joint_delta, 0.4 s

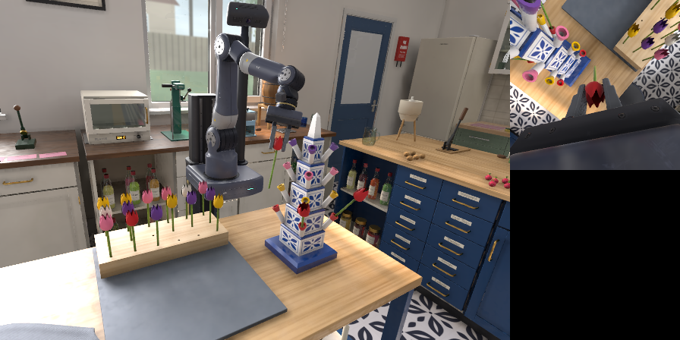R joints -13 11 90 -23 70 52, 467 10 304, 24 -32 -92, -56 -82 14, 29. Torso joints 584. Base. Camera 1230 -529 553, -81 49 -34, 50 86 5

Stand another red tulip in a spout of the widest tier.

R344569476420478685499 B500500500
